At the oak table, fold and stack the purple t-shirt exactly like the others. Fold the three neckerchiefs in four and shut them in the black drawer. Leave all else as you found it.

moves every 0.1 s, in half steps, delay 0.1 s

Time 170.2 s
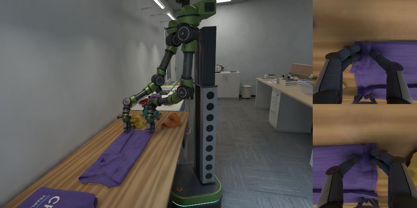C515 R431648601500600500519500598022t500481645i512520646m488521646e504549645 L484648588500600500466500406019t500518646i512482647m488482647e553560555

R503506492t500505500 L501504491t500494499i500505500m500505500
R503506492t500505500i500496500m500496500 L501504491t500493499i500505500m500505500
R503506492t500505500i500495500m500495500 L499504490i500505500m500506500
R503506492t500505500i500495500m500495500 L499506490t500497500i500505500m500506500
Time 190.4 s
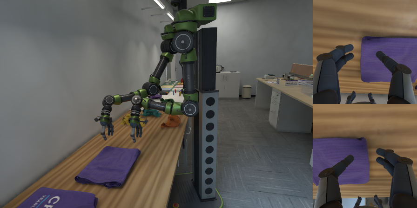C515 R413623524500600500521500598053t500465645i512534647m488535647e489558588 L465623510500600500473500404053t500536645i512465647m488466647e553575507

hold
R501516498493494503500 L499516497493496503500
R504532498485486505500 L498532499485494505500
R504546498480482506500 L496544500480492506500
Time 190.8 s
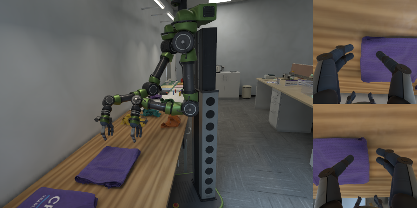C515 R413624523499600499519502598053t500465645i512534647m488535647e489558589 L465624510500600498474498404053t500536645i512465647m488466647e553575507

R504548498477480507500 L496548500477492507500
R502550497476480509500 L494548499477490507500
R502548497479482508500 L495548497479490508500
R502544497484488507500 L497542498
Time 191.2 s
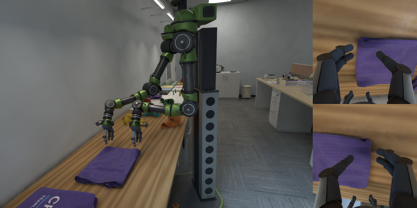C515 R414633522496599485507515599053t500465645i512534647m488535647e489559591 L463633509497599485479485403053t500536645i512465647m488466647e550575507

R502536497 L501538498492496505500
R503532499 L502534501
R502532501500498500500 L502532501
R502532501 L502532501500500500500
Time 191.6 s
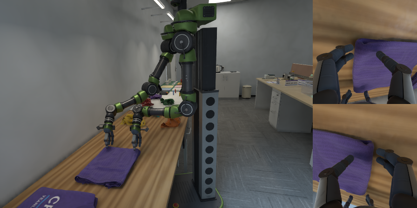C515 R414640521495598480503520598053t500465645i512534647m488535647e486557590 L463640509495598480482479404053t500536645i512465647m488466647e549575507

R502530501 L502530501
R502530501 L502530501
R502528501 L502528501
R502520501 L502520501
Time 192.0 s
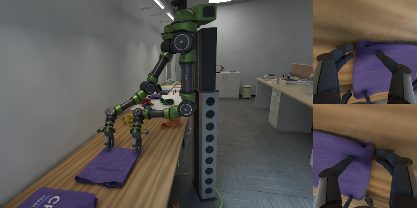C515 R413645521495598480502520598053t500465645i512534647m488535647e482554588 L463645509495598480482479404053t500536645i512465647m488466647e548575508

hold
hold
hold
hold
R503498502
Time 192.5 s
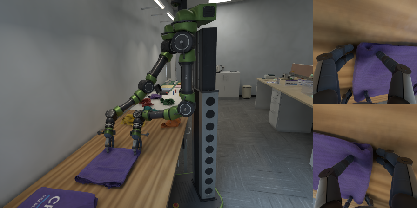C515 R413647521495598480502520598053t500465645i512534647m488535646e481553587 L463647509495598480482480404053t500536645i512465647m488466647e548575508

hold
Lt500499500
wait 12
Rt500504500i500496500m500496500 Lt500496500i500504500m500504500
R502498501503500499500t500505500i500495500m500495500 L500500500503500499500t500495500i500505500m500505500
Rt500505500i500495500m500495500 L500500500504500498500t500495500i500505500m500505500
R502496501506500499500t500505500i500495500m500495500 L500500500506500499500t500495500i500505500m500505500
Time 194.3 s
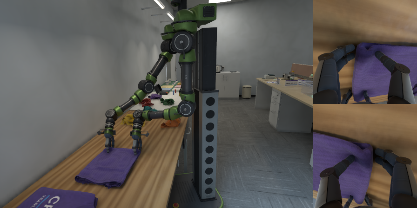C515 R413647521496598481503519598045t500469646i512530647m488531647e481552587 L463647509495598481482481404045t500532646i512469647m488470647e548575508

R502498501t500505500i500495500m500495500 Lt500495500i500505500m500505500
R503496499504500500500t500505500i500495500m500495500 L503498499504500500500t500495500i500505500m500505500
R503498499504500500500t500505500i500495500m500495500 L503498499506500499500t500495500i500505500m500505500
R503496499506500499500t500505500i500495500m500495500 Lt500495500i500505500m500505500
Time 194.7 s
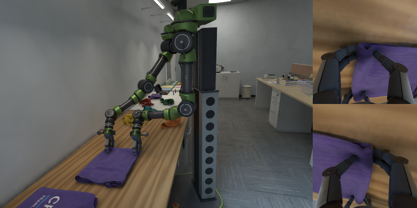C515 R413647521496599484503516599034t500473646i512525647m488525647e481552586 L463647508496599484482483403035t500527646i512475647m488475647e548575508

Rt500506500i500495500m500495500 L502498501504500498500t500495500i500505500m500505500
R502498501504500498500t500506500i500495500m500495500 L502498501504500498500t500494500i500505500m500505500
Rt500506500i500494500m500495500 L500498500506500499500t500494500i500505500m500506500
R502498501504500500500t500506500i500494500m500495500 Lt500494500i500505500m500506500
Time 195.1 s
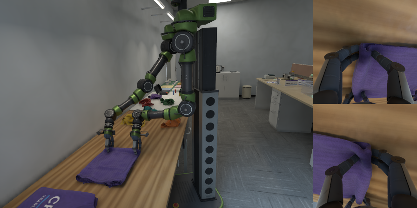C515 R413647521497599486503514599024t500479646i512520647m488519647e479550585 L463647508497599487482486403024t500522646i512481647m488481647e548575508

R502498501504500500500t500507500i500494500m500495500 L503500499504500500500t500494500i500505500m500506500
R503498499506500499500t500507499i500494499m500495500 L503500499t500493500i500505500m500506500
R503498499506500499500t500508499i500493499m500494500 L503500499506500499500t500493499i500505500m500506499
R502498501506500499500t500503499m500494500 Lt500492499i500506500m500507499
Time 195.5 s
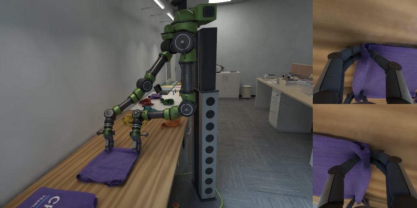C515 R413647520497599489503511599014t500484646i512515647m488515647e478548583 L463647508497599489481489402013t500516647i512486647m488486647e549575508

Ri500494499m500493499 L500500500506500499500t500492499i500506500
R502498501504500500500i500494499m500493499 Lt500498499i500506500m500506500
R503498499506500499500i500494500m500493499 L500500500504500498500i500507499m500506500
Ri500494500m500493499 L503500499504500498500i500508499m500506500
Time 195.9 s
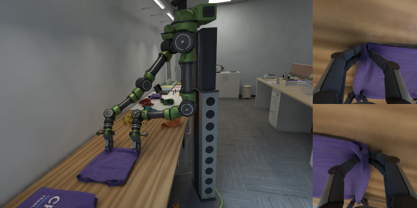C515 R413647521498600492503508600010t500483646i512511647m488510647e477547582 L463647508498600492481491402008t500515647i512490648m488490647e549575508

Ri500494499m500493499 Li500508499m500507499
Ri500492499m500493499 Li500508499m500508499
Rm500493499 Lt500497499i500506499m500506499
Ri500492499m500492499 Lt500487495i500510495m500509496
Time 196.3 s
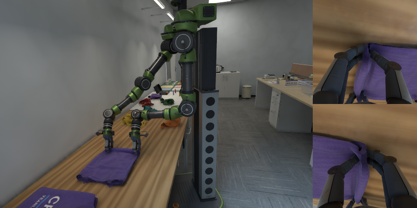C515 R413647520498600493503507600008t500482647i512507648m488507648e476545581 L463647508499600493481493402007t500518647i512494648m488494648e549575508

Rt500508497i500494497m500493497 Lt500478490i500516491m500515492
Rt500518493i500487493m500487493 Lt500472486i500520489m500520489
Rt500526488i500481490m500481490
Rt500526487i500481489m500481489 Lm500519490
Ri500481490
Rm500481490
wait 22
R501484498503500499500 L501486498502500501500
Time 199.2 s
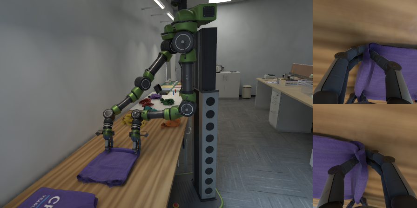C515 R413647520498600493503507600003t500484645i512504647m488504647e476545581 L463647508499600493481493402004t500516646i512495647m488495647e549575508

R500470496 L499470494503500499500
R500456493504500500500 L501458491504500500500
R503452492504500500500 L501454491
R501450491 L501454491504500500500
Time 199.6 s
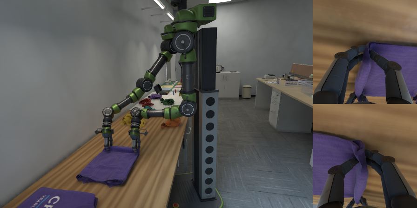C515 R413641519499600495503505600003t500484645i512504647m488504647e480549583 L463641507499600495481495402003t500516646i512495647m488495647e550575507

R501450491504502498500 L499452490
R497444486 L498446485504500498500
R497438479506500499500 L497440479
R494434475 L494434475503500499500
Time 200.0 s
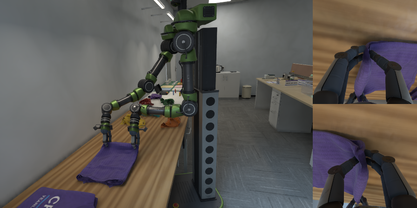C515 R412633517500600497504503600003t500484645i512504647m488504647e482551583 L462633504499600497481497402003t500516646i512495647m488495647e551575508

R496430472 L495432474503500499500
R496430472503500499500 L496430472504500500500
R495430474503500499500 L496430472
R494432472 L495434471
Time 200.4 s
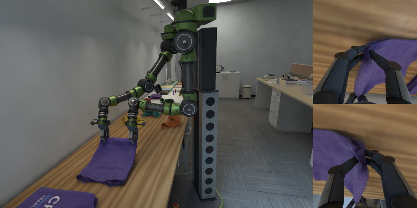C515 R411621512500600499503501600003t500484645i512504647m488504647e481549580 L461621499499600500481500402003t500516646i512495647m488495647e550575508

R494436472500500500500 L495438471498500499500
R495438471497500501500 L495440471496500500500
R495438471494500501500 L495440471
R495440471 L495440471494500501500
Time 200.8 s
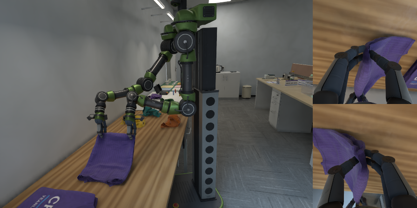C515 R410611506500600499503501600003t500484645i512504647m488504647e480546577 L460611494499600499481498402003t500516646i512495647m488495647e548575508

R495440471494500501500 L495440471494500501500
R495438471 L495440471494500501500
R495440471494500501500 L495438471494500501500
R495436474492500502500 L494438475492500502500
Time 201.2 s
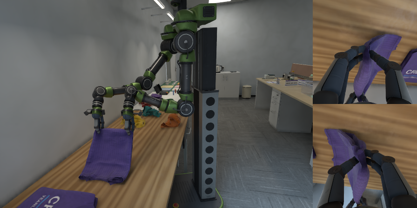C515 R409601501499600496503504600003t500484645i512504647m488504647e478543575 L458601488498600496481496402003t500516646i512495647m488495647e544575509

R497434479489500503500 L497436479489500503500
R497434482488500504500 L497434482487500502500
R499432483486500503500 L499432483486500503500
R499432483486500503500 L497432482486500503500
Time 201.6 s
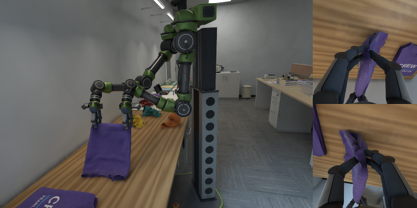C515 R408590497497599489503511599003t500484645i512504647m488504647e478542574 L458590484497599489481489402003t500516646i512495647m488495647e540575509

R497432482486500503500 L496432483486500503500
R496434483486500503500 L497434482486500503500
R496436483487500502500 L498438485487500502500
R499454490492500502500 L499454490
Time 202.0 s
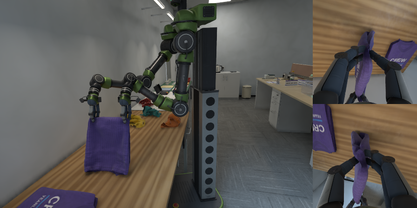C515 R407579493496598482503518598003t500484645i512504647m488504647e477542574 L457579481495598482481481404003t500516646i512495647m488495647e535574509

R500474496
L503490499497500501500
hold
hold
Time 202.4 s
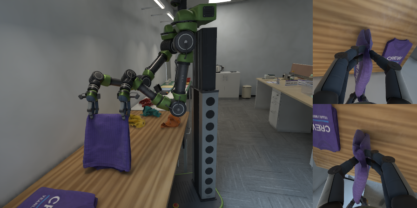C515 R407576492495598480503520598003t500484645i512504647m488504647e477541573 L456576480495598480481479404003t500516646i512495647m488495647e533574509

hold
hold
R502498504
R503498507 L500498504
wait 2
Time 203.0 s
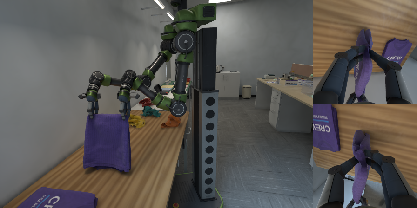C515 R407576493495598480503520598003t500484645i512504647m488504647e477541574 L456576480495598480481479404003t500516646i512495647m488495647e533574509

L502498504
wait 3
R502494501 L502494504
R502482501e498482499 L502482504e497484501
R503466502e498466499 L502466504e497468501
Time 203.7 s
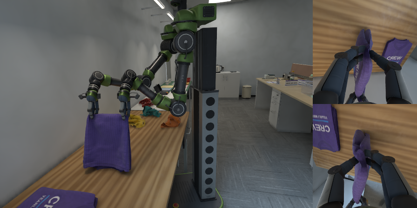C515 R407575493495598480503520598003t500484645i512504647m488504647e477541574 L456575480495598480481479404003t500516646i512495647m488495647e533574509

R502448504e497450501 L502448501e496452500
R502434504e496444500 L503436502e491446499
R502436504e496442500 L503436502e491446499
R502438504e497444498 L503440502e493446500
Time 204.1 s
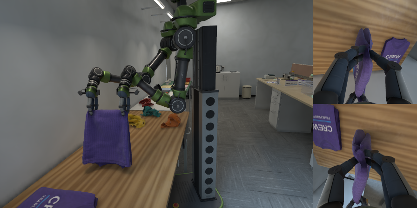C515 R407567493495598480503520598003t500484645i512504647m488504647e477532573 L456567480495598480481479404003t500516646i512495647m488495647e532565509

R502446504e498446499 L501446503e496448500
R502446501e498446499 L501446503e496448500
R502448501e498446499 L501448503e497448501
R503446502e498446499 L503446502e498448499
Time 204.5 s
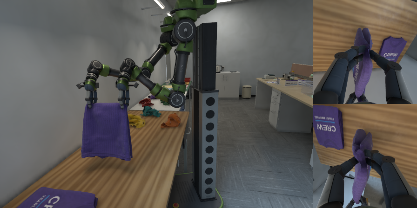C515 R407557493495598480503520598003t500484645i512504647m488504647e477523573 L456557480495598480481479404003t500516646i512495647m488495647e532556509

R502450504e499446502 L503450502e500448500
R502460504e499450502 L503460502e507450500
R502476504 Le504466500
hold
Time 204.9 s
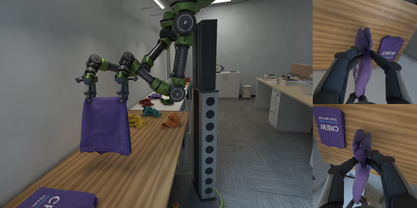C515 R407550493495598480503520598003t500484645i512504647m488504647e477515574 L456550480495598480481479404003t500516646i512495647m488495647e533548509

hold
hold
hold
hold
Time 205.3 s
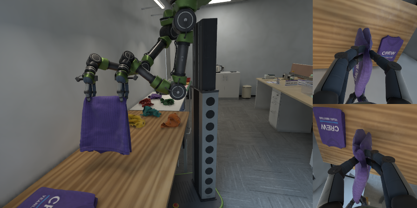C515 R407549493495598480503520598003t500484645i512504647m488504647e477515574 L456550480495598480481479404003t500516646i512495647m488495647e533548509

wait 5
L502496504
R502498504
R504498509499502502500 L503496507502502501500
R506498518499504502500 L504498509502504501500
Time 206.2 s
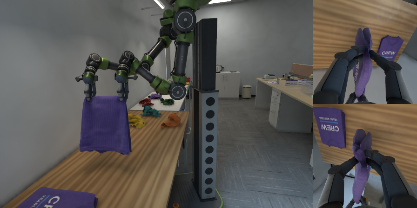C515 R407549493495598480503520598003t500484645i512504647m488504647e477515574 L456549480495598480481479404003t500516646i512495647m488495647e533548509

R510498525500506500500 L505498510502508501500
R512496531502506501500 L506498513500510500500
R513496536502506501500 L508496514500512500500
R514496542502508501500 L507496516503514499500
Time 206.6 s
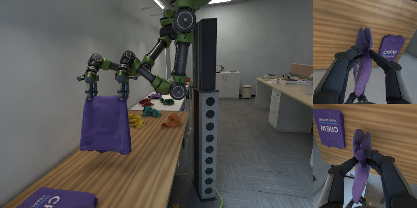C515 R408549496494598481506520598003t500484645i512504647m488504647e479519576 L457549482494598481477480405003t500516646i512495647m488495647e535548509

R517498548503510499500 L507496519503516499500
R521498553504510500500 L507496519503518499500
R523496557504510500500 L508498521503520499500
R526496561504512500500 L508496521504522500500
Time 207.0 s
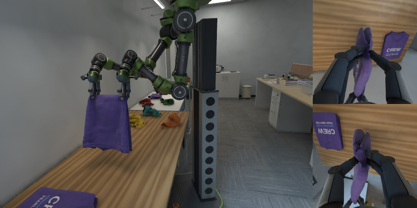C515 R410549504493598483511518598003t500484645i512504647m488504647e483525581 L457549484493598483468482407003t500516646i512495647m488495647e537548509

R529496563504514500500 L509496524506522499500
R532496567506514499500 L510496525504524498500
R535496569506514499500 L509496527504526498500
R538496571506514499500 L509496527504526498500
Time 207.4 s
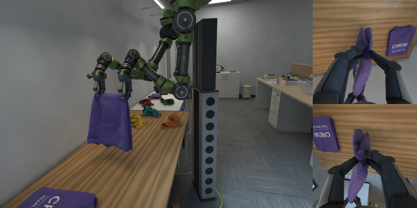C515 R415549515492599486519515597003t500484645i512504647m488504647e489531587 L459549488492599487456485412003t500516646i512495647m488495647e540549509

R543498571506516499500 L509496527504526498500
R546498571506516499500 L511496528504528498500
R548498570507516497500 L513496529504528498500
R549496568507516497500 L511496528505530496500
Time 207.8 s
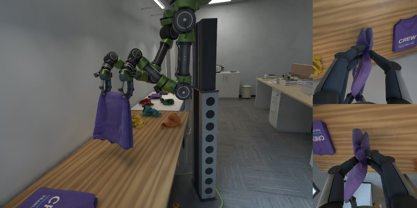C515 R422549527491599490528512595003t500484645i512504647m488504647e496537593 L460549493492599491442487420003t500515646i512495647m488495647e543549509

R550496567507516497500 L510496530505530496500
R552496568505518496500 L510498530505530496500
R554496564505518496500 L510498530505528496500
R556496561505516496500 L511496528504528498500
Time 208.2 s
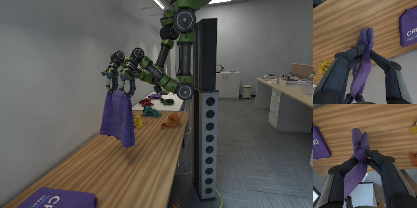C515 R430548538492599494537509592003t500484645i512504647m488504647e503542599 L461548497493600495428491431003t500515646i512495647m488495647e545549509

R557496556505516496500 L509496527502528497500
R556498554505516496500 L509496527502528497500
R555498551503514495500 L509496527503526495500
R553498547503514495500 L509496527503524495500
